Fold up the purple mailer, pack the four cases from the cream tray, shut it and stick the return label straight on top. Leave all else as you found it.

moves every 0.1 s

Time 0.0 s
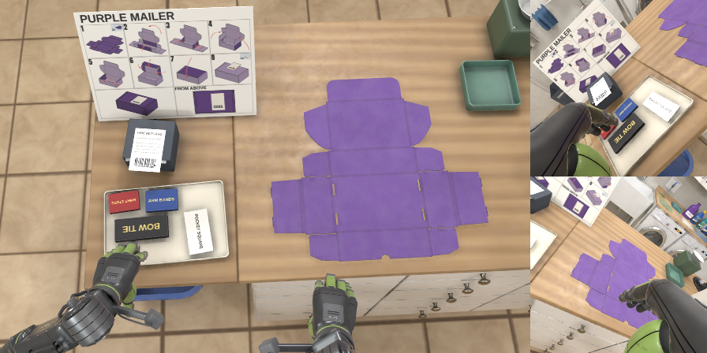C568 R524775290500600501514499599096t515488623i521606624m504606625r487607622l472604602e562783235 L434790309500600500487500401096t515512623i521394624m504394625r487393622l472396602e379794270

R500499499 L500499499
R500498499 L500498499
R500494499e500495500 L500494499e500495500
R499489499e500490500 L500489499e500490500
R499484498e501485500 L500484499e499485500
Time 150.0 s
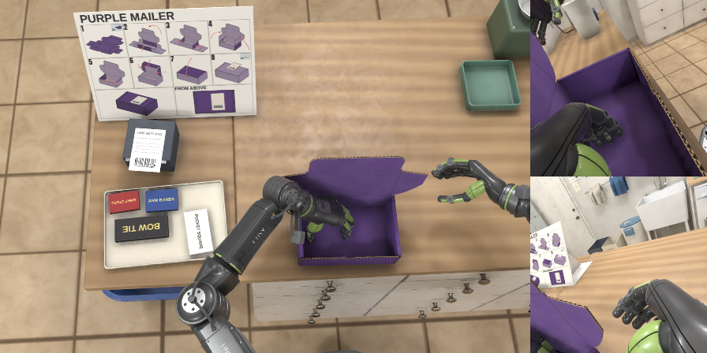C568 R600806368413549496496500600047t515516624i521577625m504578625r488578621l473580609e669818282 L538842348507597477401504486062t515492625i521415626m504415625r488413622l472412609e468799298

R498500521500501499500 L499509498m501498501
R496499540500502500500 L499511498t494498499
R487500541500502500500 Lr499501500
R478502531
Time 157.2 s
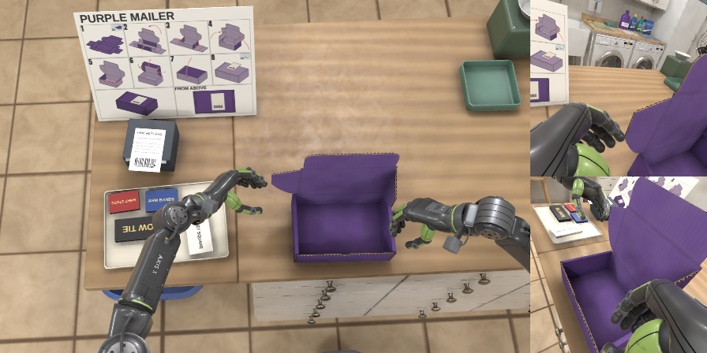C568 R574805337476593473432503573019t516533622i521567624m504568624r487571622l473573610e660804303 L495809362581559494490503400047t515484625i521423625m504422625r487422622l473420609e437770269

R476503501505478485500i500502501 L494498510497488490500e499500500
R475504504505478486500t499490502 L494499519498491493500e504500511
R475505505505479486500 L494498529499494495500
R475506505504479486500e478490513 L497498538e518497536
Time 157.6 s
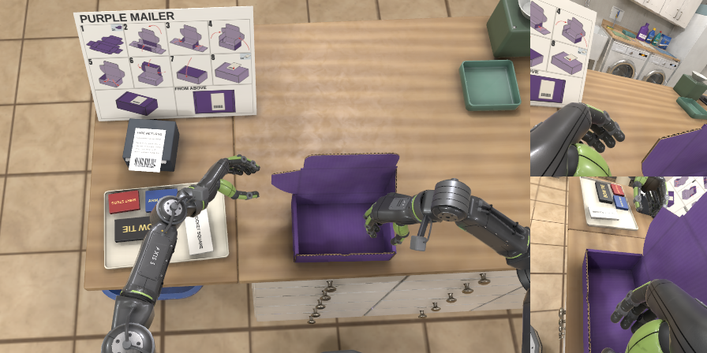C568 R563808339506597477414517548031t515524624i521570626m504570625r487571622l473573610e644797314 L492809373587550502502500400047t515484625i521423625m504422625r487422622l473420609e439770273

R476507505504479486500e461480517 L500498541
R478512508503481487500 L502497527
R481519510502483489500e468486509 L501499508
R487531514500487492500e477491505
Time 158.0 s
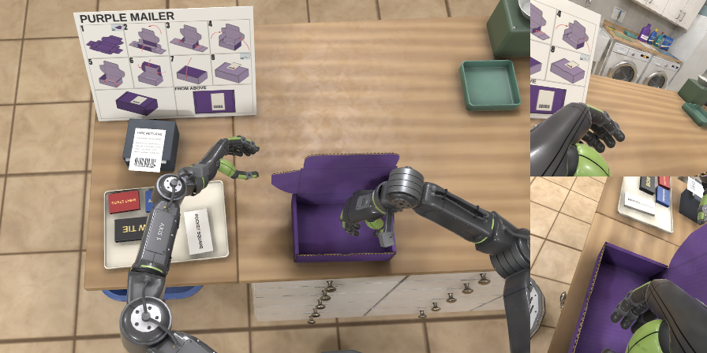C568 R554816344530594484409533524031t515524624i521570626m504570625r487571622l473573610e629789320 L492809383587550502502500400047t515484625i521423625m504422625r487422622l473420609e446769284

R493540518498491494500e481501501
R497543519496494496500
R498539517497495497500
R499528511498497498500
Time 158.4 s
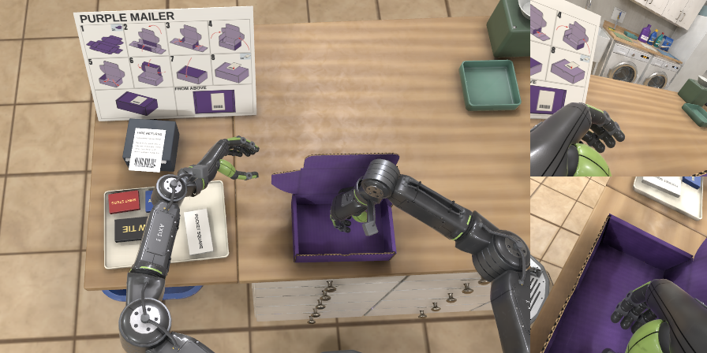C568 R553833351538591483410541514031t515524624i521570626m504570625r487571622l473573610e621791320 L492809382586550502502500400047t515484625i521423625m504422625r487422622l473420609e446769283

R500517505
R501512501
R501511500500501501500 L502498498
R502507500
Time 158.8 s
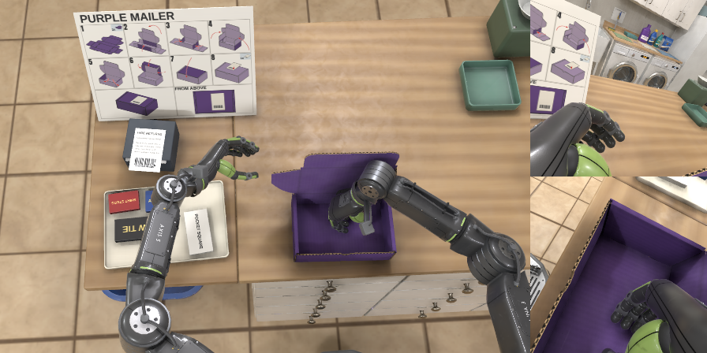C568 R552839352538591482410540514031t515524624i521570626m504570625r487571622l473573610e619794319 L492808382586550502502500400047t515484625i521423625m504422625r487422622l473420609e445769283

hold
L501499499
hold
L503499499
R501501499 L514500501
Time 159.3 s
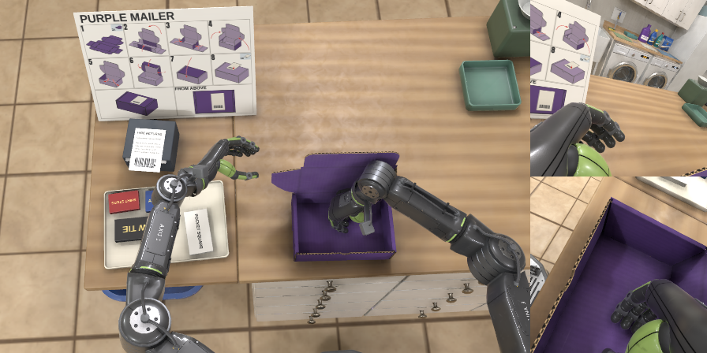C568 R552839353538591482409540514031t515524624i521570626m504570625r487571622l473573610e619794319 L493809382586550502502500400047t515484625i521423625m504422625r487422622l473420609e446769283

R501504499 L526501504500501500500
R501507499e498502499 L531501505e510496514
R502508499 L529501502500501500500e510491513
R503508499m500503502 L520500490e500490499
